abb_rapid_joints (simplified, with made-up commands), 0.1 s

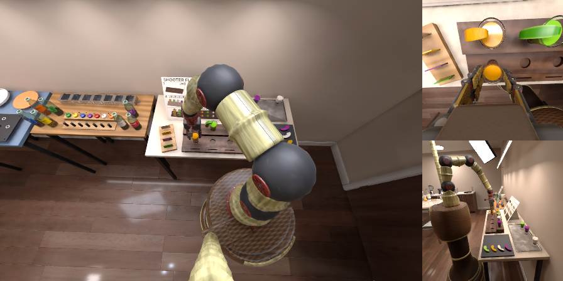R joints -10 7 67 77 0 28 33, 519 84 113, 1 0 -100, -40 -92 0, 49. Torso joints 423. Camera 36 170 1033, 40 -17 -90, -37 -93 0
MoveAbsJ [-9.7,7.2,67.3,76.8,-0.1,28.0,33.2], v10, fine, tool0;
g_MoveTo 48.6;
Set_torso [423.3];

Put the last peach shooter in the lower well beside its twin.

MoveAbsJ [-9.6,7.4,67.6,76.7,-0.1,27.6,33.2], v30, fine, tool0;
g_MoveTo 43.0;
